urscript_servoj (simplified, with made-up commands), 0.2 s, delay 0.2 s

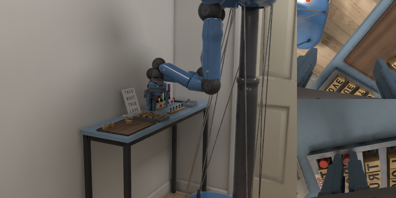R joints -14 4 93 0 -97 -60, 449 -124 49, 0 0 -100, -96 28 0, 12. L joints -19 -9 121 0 -110 -61, 365 118 131, 5 -1 -100, 98 17 4, 94. Torso joints 765. Base. Camera -67 2035 531, 24 -95 -18, -97 -24 0
right: servoj([-0.2434, 0.0657, 1.6309, 0.0001, -1.7003, -1.0406])
right: rq_move(221)
left: servoj([-0.3313, -0.1500, 2.1188, -0.0013, -1.9196, -1.0689])
left: rq_move(0)
set_torso([0.765])
set_base([0.000, 0.000, 0.0000])

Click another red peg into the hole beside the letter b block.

right: servoj([-0.2433, 0.0657, 1.6241, 0.0002, -1.6934, -1.0407])
right: rq_move(254)
set_base([0.000, 0.000, 0.0001])
